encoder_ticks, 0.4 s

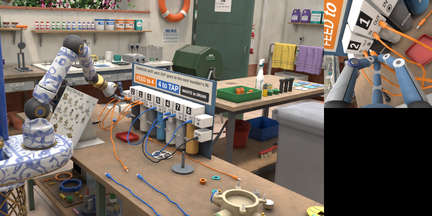R joints 6 29 40 113 68 -35 116, 637 198 238, 82 5 -58, -58 -3 -82, 2, tips 0 -9 145, 8 2 147, -9 3 147. Torso joints 516. Base. Camera -475 -1553 741, 61 75 -26, 78 -62 4
2119,2373,2507,3335,2822,1647,3372,2,0,-9,145,8,2,147,-9,3,147,516,0,0,2048

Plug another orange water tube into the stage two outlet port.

2038,2479,2483,3256,2795,1520,3421,0,0,-8,144,0,0,143,-1,1,143,516,0,0,2048
